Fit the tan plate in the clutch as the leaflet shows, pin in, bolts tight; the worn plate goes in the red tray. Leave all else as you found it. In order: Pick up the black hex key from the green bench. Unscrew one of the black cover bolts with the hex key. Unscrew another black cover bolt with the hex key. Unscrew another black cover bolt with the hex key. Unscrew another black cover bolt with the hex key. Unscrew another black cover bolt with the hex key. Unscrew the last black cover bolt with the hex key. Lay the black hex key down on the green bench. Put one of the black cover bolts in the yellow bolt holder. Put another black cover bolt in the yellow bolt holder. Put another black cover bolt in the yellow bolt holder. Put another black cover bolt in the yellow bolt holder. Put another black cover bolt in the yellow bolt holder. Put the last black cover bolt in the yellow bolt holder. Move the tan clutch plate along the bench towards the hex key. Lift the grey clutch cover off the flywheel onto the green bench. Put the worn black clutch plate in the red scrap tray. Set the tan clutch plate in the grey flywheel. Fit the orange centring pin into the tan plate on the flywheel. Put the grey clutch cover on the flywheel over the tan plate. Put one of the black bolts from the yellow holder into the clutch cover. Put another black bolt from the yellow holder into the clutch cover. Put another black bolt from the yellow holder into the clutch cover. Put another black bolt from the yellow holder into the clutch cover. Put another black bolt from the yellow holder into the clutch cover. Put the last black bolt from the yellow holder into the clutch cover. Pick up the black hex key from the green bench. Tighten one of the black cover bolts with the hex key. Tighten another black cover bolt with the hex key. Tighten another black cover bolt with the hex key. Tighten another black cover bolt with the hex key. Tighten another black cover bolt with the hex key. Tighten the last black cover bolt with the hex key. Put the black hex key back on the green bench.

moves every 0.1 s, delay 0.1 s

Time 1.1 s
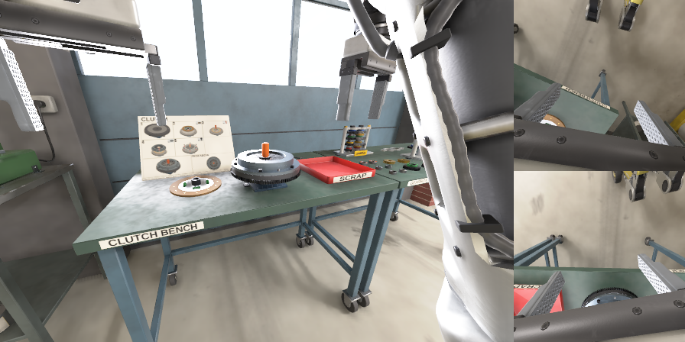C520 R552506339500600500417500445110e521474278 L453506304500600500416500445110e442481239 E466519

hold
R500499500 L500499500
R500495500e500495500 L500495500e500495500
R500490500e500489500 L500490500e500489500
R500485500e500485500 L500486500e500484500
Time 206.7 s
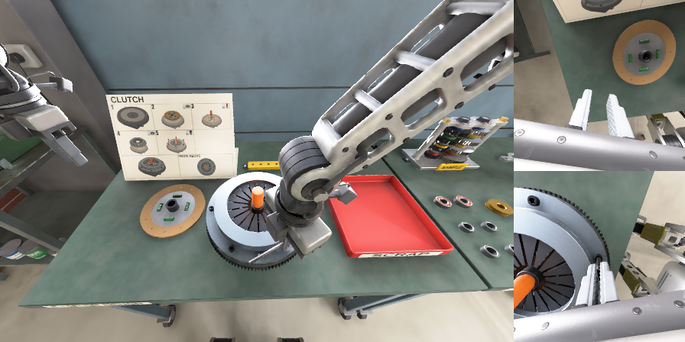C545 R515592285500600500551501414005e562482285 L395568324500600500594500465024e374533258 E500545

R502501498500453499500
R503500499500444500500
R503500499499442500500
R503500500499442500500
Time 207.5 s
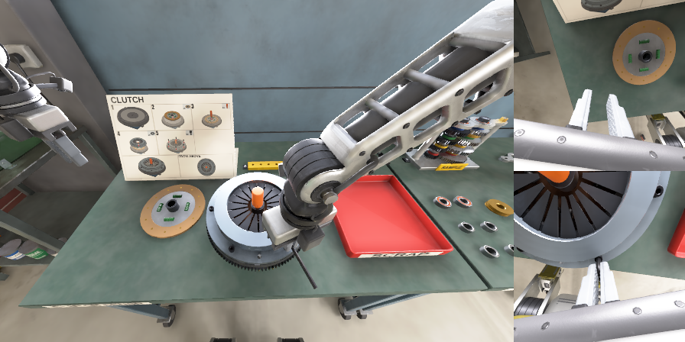C545 R517592285500600500581500558005e573493291 L395568324500600500594500465024e374533258 E500545

R502500502500442501500
R501500503500442500500e508509503
R501500503500442500500
R500500503500442500500e505507502
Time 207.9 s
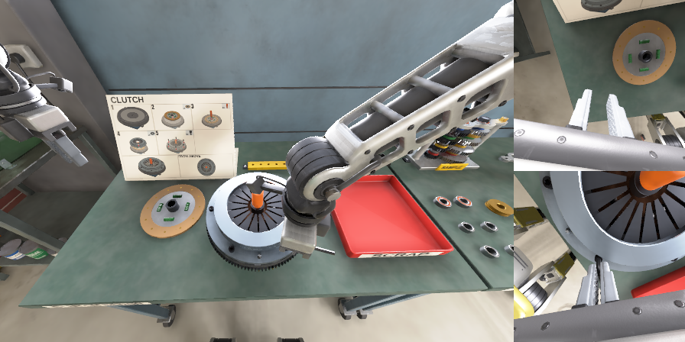C545 R518592286500600500507500600005e577497292 L395568324500600500594500465024e374533258 E500545

R500500503500442500500
R499500503500442500500
R498500502500442500500e502506503
R498500502500442500500
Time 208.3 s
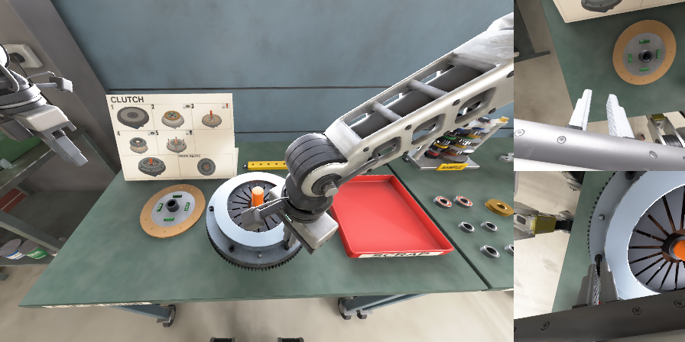C545 R517592287500600500428500569005e579500293 L395568324500600500594500465024e374533258 E500545

R498500501500442500500
R497500501500442500500e501506503
R497500500500442500500
R497500500500442500500e499504502
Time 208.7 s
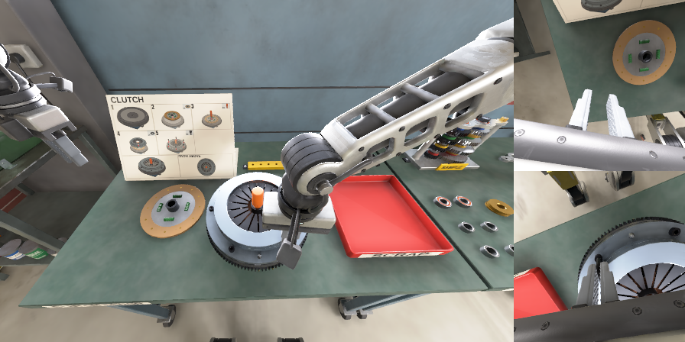C545 R516592287500600500401500489005e579503295 L395568324500600500594500465024e374533258 E500545

R498500499499443500500
R498500498500443500500
R498500498500446500500e500503502
R499498499500467500500
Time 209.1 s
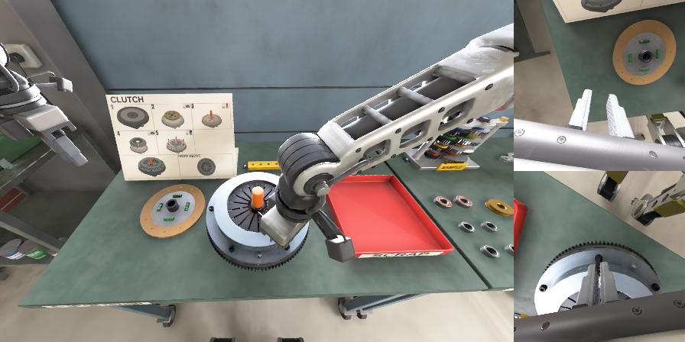C545 R515592287500600500435500424005e579505295 L395568324500600500594500465024e374533258 E500545

R500495500
R500494500500501500500
R501495500500511500500
R501497501500533500500
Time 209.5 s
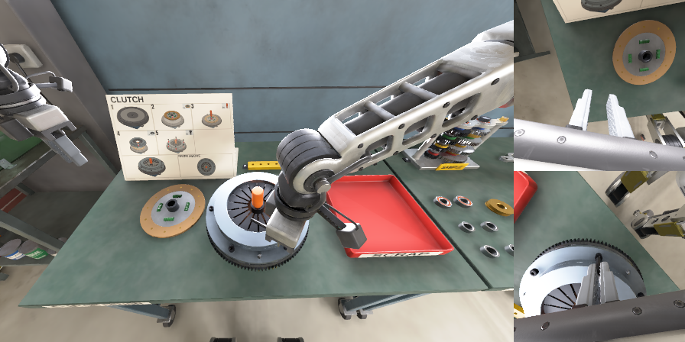C545 R515590287500600500444500417005e580504295 L395568324500600500594500465024e374533258 E500545

R502499502500551500500e500493497
R502501502500558500500
R502501501500558500500e499492497
R503500501500558500500
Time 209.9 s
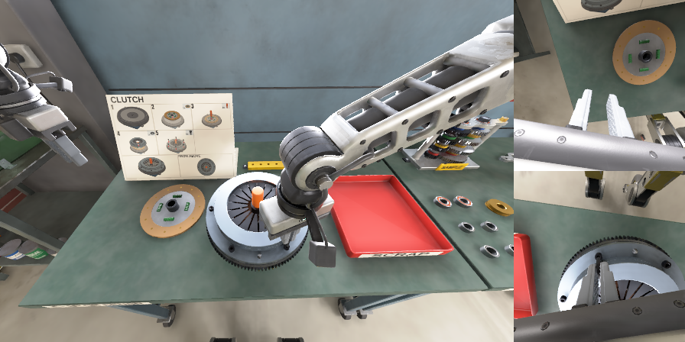C545 R516590287500600500401500484005e579501294 L395568324500600500594500465024e374533258 E500545

R503500500500558500500
R503500499500559500500e498491496
R503500498500559500500
R502500497500558500500
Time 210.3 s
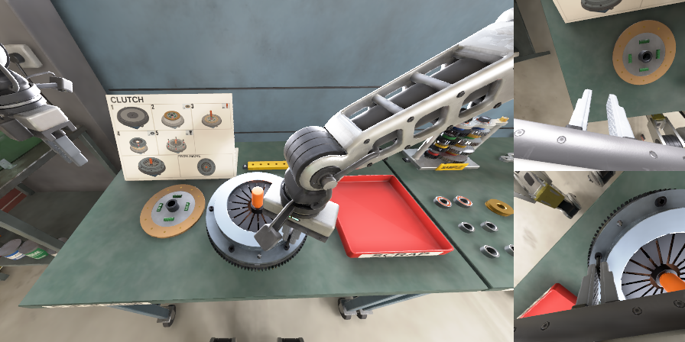C545 R517590287500600500425500566005e579498292 L395568324500600500594500465024e374533258 E500545

R502501497500558500500e494490496
R501501498500559499500
R500500498500559499500
R500500497500558500500e492488495
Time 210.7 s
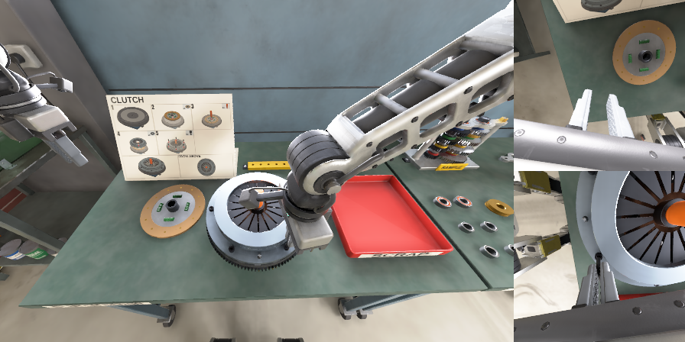C545 R518590286500600500504500600005e576494291 L395568324500600500594500465024e374533258 E500545

R500500497500558500500
R498500497501559500500
R498500497500559499500
R498500498500558499500e485486493
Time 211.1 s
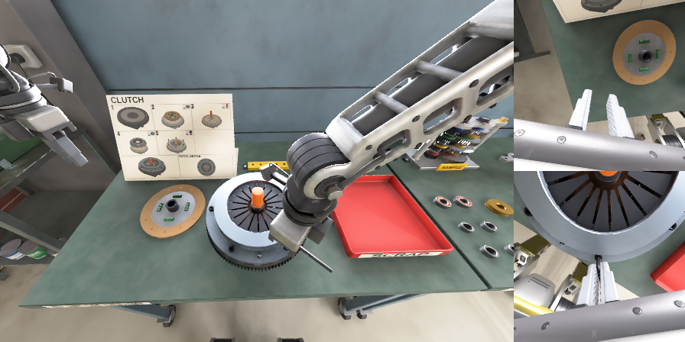C545 R517590285500600500573500569005e573489289 L395568324500600500594500465024e374533258 E500545

R498500500500558500500
R497500500500559500500
R497500500500559500500
R497501501500558499500
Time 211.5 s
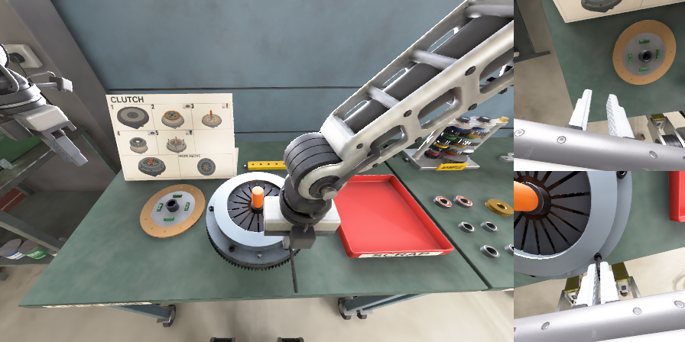C545 R516590285500600500597500476005e565482285 L395568324500600500594500465024e374533258 E500545

R497501501500558499500e477484489
R498500502500558500500
R499500502501549500500
R499500501500527500500
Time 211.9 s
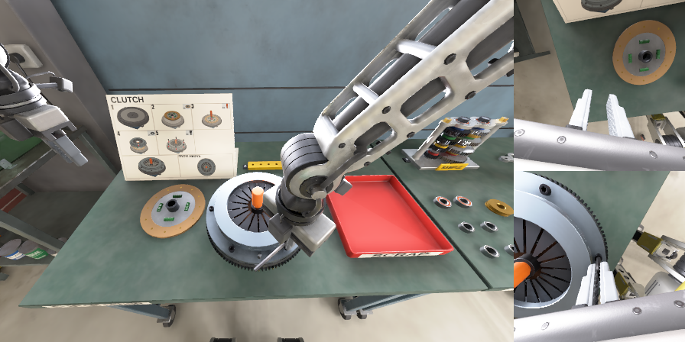C545 R515591285500600500548500413005e555476280 L395568324500600500594500465024e374533258 E500545

hold
hold
hold
R500501500
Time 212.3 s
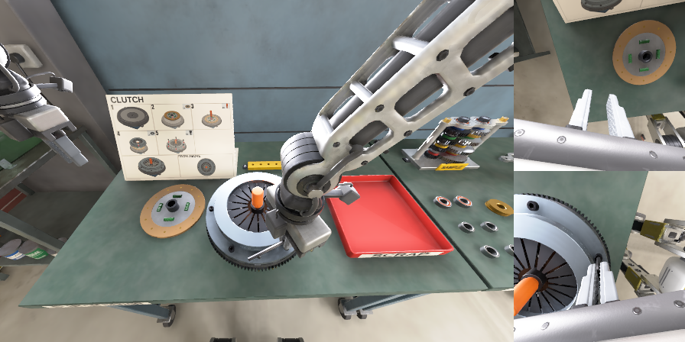C545 R515590285500600500542500409005e555476280 L395568324500600500594500465024e374533258 E500545

R500502500500497500500
R500503500500495500500
R501503500500495500500
R501503500500486500500
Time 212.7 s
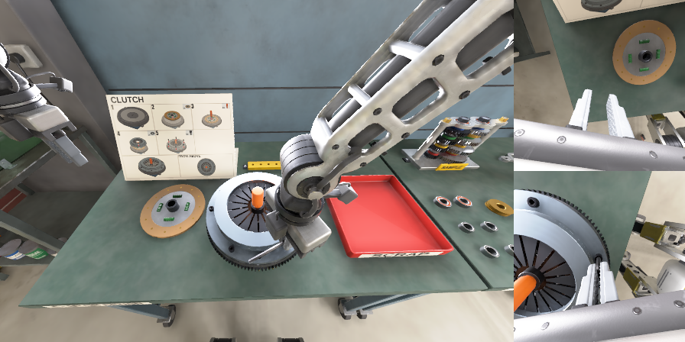C545 R515592285500600500547500412005e555477281 L395568324500600500594500465024e374533258 E500545

R502501499500466500500
R503500498500449500500
R503500499500443500500
R504500499500442500500
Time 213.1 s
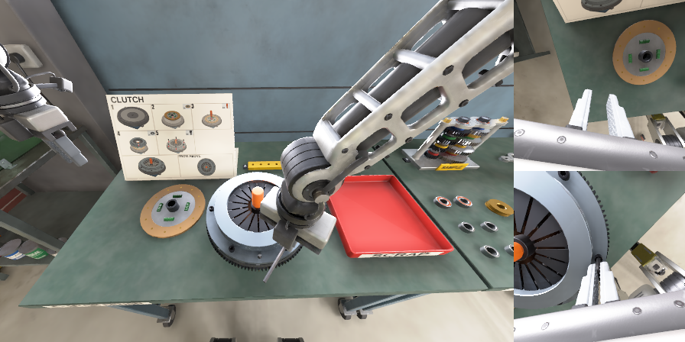C545 R515592285500600500587500450005e559480283 L395568324500600500594500465024e374533258 E500545

R504500500500442500500
R504500500500443500500
R503500501500443500500e513511506
R503500501500442500500
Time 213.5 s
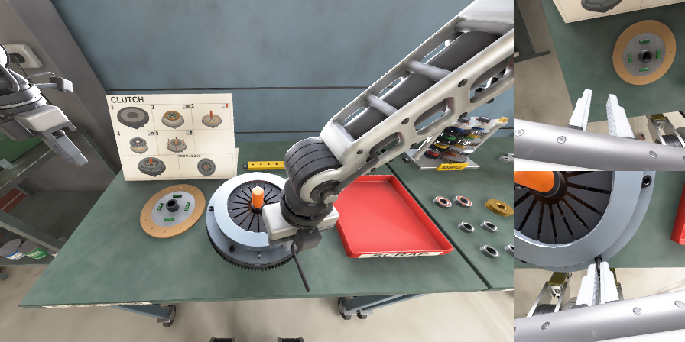C545 R517592285500600500590500544005e569487288 L395568324500600500594500465024e374533258 E500545

R503500502500442500500
R502500502500442500500e511511504
R502500503500442500500
R501500503500442500500e508510504
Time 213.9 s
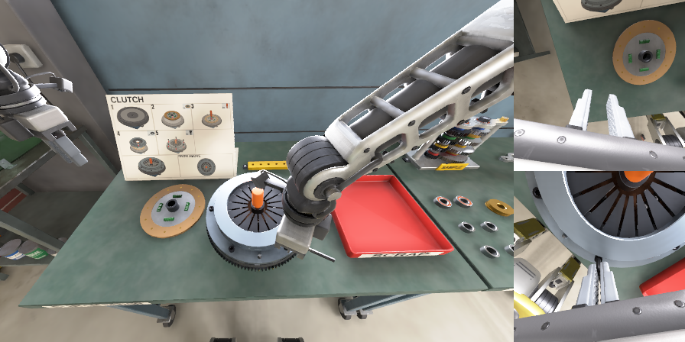C545 R518591286500600500523500597005e575492290 L395568323500600500594500465024e374533258 E500545

R500500503500442500500
R500500503500442500500e505509504
R499500502500442500500
R499500502500442500500
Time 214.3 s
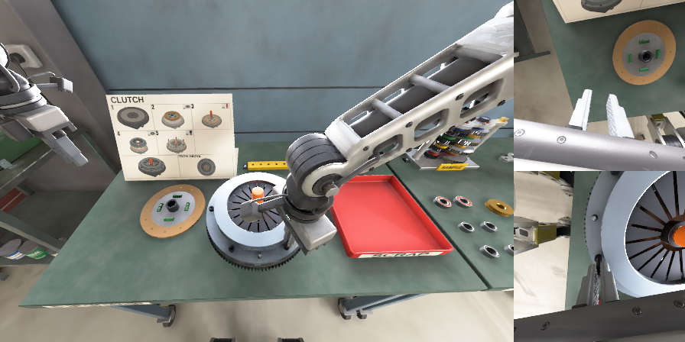C545 R517592287500600500440500580005e578497292 L395568324500600500594500465024e374533258 E500545

R498500502500442500500e502507503
R498500501500442500500
R498500501500442500500
R498500500500442500500e500506503
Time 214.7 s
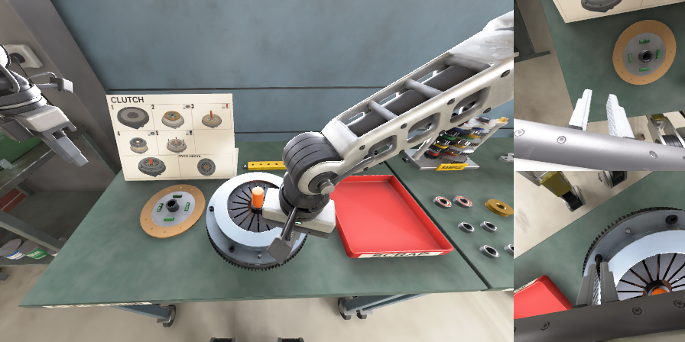C545 R516592287500600500400500505005e579501294 L395568324500600500594500465024e374533258 E500545

R498500499500442500500
R498500499500442500500
R498500498500442500500e499504502
R499499498500451500500
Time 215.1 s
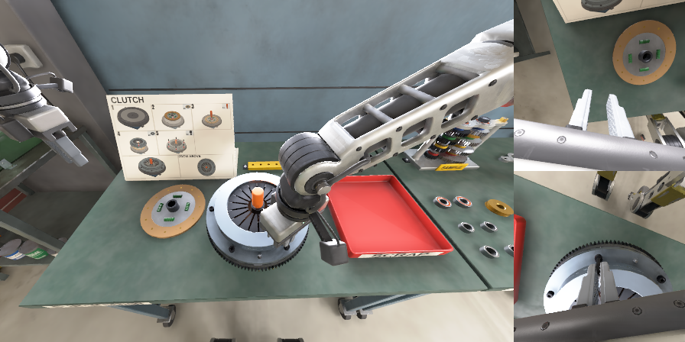C545 R515592287500600500432500426005e579503295 L395568324500600500594500465024e374533257 E500545

R500497499500474500500
R500495500500494500500
R500494500500502499500
R500495501500518499500
